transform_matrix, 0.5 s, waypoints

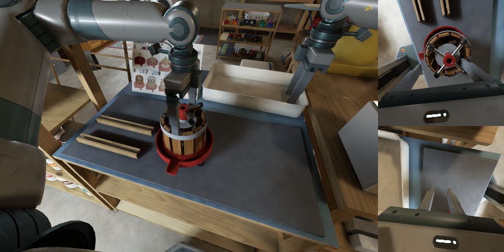R 669 -183 259, 0 0 -100, -100 1 0, 40. L 493 145 232, 0 0 -100, 100 -8 0, 128. Base. Head 17 46. Camera 133 23 583, 66 20 -72, 29 -96 0
right matrix: -0.008 -1.000 0.004 0.669 -1.000 0.008 0.001 -0.183 -0.001 -0.004 -1.000 0.259; gripper: 0.040
left matrix: 0.078 0.997 -0.005 0.493 0.997 -0.078 -0.003 0.145 -0.004 -0.005 -1.000 0.232; gripper: 0.128
base: 0.000 0.000 0.000
head: 0.290 0.802

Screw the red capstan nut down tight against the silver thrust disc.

right matrix: -0.008 -1.000 0.004 0.669 -1.000 0.008 0.000 -0.183 0.000 -0.004 -1.000 0.259
left matrix: 0.060 0.998 0.003 0.521 0.998 -0.060 0.000 0.158 0.000 0.003 -1.000 0.233
